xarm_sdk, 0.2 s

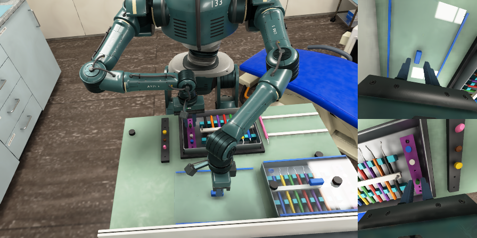R 311 -37 896, 0 1 -100, 11 -99 -1, 19. L 588 62 909, 0 0 -100, -100 -8 0, 34. Base. Camera 995 27 1647, -68 -11 -72, -7 99 -8
right.set_servo_cartesian([310.5, -36.8, 896.0, -179.4, 0.1, 6.1])
right.set_gripper_position(148)
left.set_servo_cartesian([587.7, 61.9, 909.3, 179.9, -0.2, -85.3])
left.set_gripper_position(261)
base.move(0.0, 0.0, 0.0)

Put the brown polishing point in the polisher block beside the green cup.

right.set_servo_cartesian([316.4, -45.3, 928.2, -179.4, 0.1, 6.0])
right.set_gripper_position(202)
left.set_servo_cartesian([587.7, 61.9, 909.4, 179.9, -0.2, -85.3])
